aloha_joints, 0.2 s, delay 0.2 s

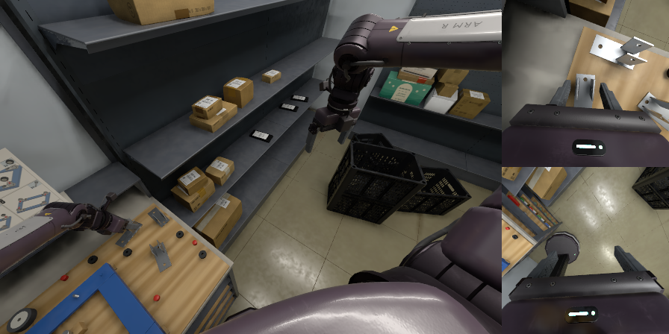R joints -27 130 23 99 -73 32 121, 469 -396 415, 0 0 -100, 0 -100 0, 110. L joints 71 36 -116 45 -30 21 -107, 632 331 58, 28 -24 -93, -66 -75 0, 56. Torso joints 922. Base. Camera 132 -27 792, 63 -23 -74, -34 -94 0
[1.233, 0.624, -2.025, 0.785, -0.522, 0.360, -1.874, 0.51, -0.475, 2.262, 0.394, 1.730, -1.271, 0.563, 2.119, 1.00, 0.922, 0.000, 0.000, 0.000]

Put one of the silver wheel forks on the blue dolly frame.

[1.215, 0.605, -2.026, 0.753, -0.510, 0.369, -1.874, 0.51, -0.475, 2.262, 0.394, 1.730, -1.271, 0.563, 2.119, 1.00, 0.922, 0.000, 0.000, 0.000]
